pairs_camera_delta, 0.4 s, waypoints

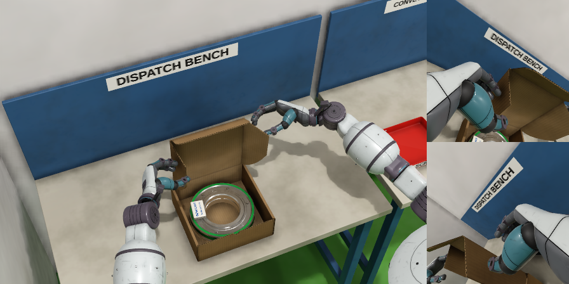R 169 -57 1971, -82 53 -21, -55 -63 55, 50, tips 21 23 154, 30 93 155, 6 94 154. L -113 98 1830, 72 -15 68, 62 58 -52, 50, tips 21 -22 153, 30 -92 154, 6 -94 154. Base. Camera 2610, -2 -65 -76

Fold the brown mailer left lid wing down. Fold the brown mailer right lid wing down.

R: position x=-49 y=+13 z=-12 rotation rx=-0.3 ry=-6.6 rz=-7.8 grip=+1 thumb thumb_x=+0 thumb_y=-1 thumb_z=-1 index index_x=+0 index_y=+0 index_z=+1 middle middle_x=+0 middle_y=+0 middle_z=+1 | L: position x=-5 y=+1 z=-3 rotation rx=+0.1 ry=+5.8 rz=+6.6 grip=-1 thumb thumb_x=+0 thumb_y=+0 thumb_z=+0 index index_x=+1 index_y=+0 index_z=+0 | base forward=+0 left=+0 turn_left=+0.0
